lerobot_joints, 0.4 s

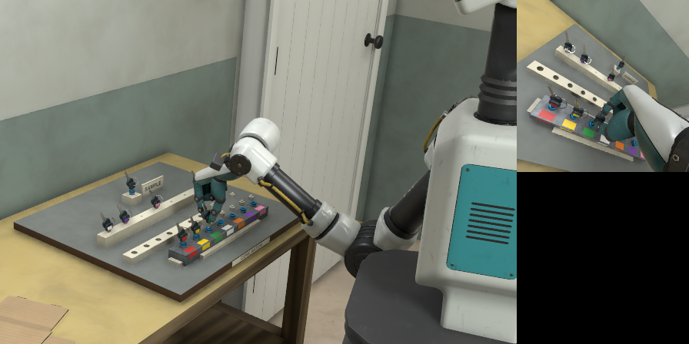R joints 22 14 106 0 -92 21, 520 -337 88, -1 0 -100, 93 -38 -1, 0, tips 15 36 124, 17 55 125, 6 45 63, -10 43 56, -22 42 51. Torso joints 342. Base. Camera 79 1024 773, 23 -90 -38, -96 -28 9
{"j1.pos": 22.4, "j2.pos": 14.0, "j3.pos": 105.8, "j4.pos": 0.4, "j5.pos": -91.6, "j6.pos": 21.3, "grip.pos": 0, "thumb_x.pos": 15.3, "thumb_y.pos": 36.3, "thumb_z.pos": 124.2, "index_x.pos": 17.1, "index_y.pos": 55.1, "index_z.pos": 125.3, "middle_x.pos": 6.5, "middle_y.pos": 44.7, "middle_z.pos": 62.7, "ring_x.pos": -9.9, "ring_y.pos": 43.3, "ring_z.pos": 56.1, "little_x.pos": -22.1, "little_y.pos": 41.9, "little_z.pos": 51.2, "t1.pos": 341.5, "forward.pos": 0.0, "left.pos": 0.0, "turn_left.pos": 0.0}

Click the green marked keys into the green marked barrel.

{"j1.pos": 21.0, "j2.pos": 13.8, "j3.pos": 104.4, "j4.pos": 0.2, "j5.pos": -89.0, "j6.pos": 21.6, "grip.pos": 0, "thumb_x.pos": 19.3, "thumb_y.pos": 59.2, "thumb_z.pos": 115.2, "index_x.pos": 20.7, "index_y.pos": 33.8, "index_z.pos": 115.7, "middle_x.pos": 6.5, "middle_y.pos": 44.7, "middle_z.pos": 62.6, "ring_x.pos": -10.0, "ring_y.pos": 42.6, "ring_z.pos": 55.7, "little_x.pos": -21.4, "little_y.pos": 41.1, "little_z.pos": 51.1, "t1.pos": 341.5, "forward.pos": 0.0, "left.pos": -0.1, "turn_left.pos": 0.0}
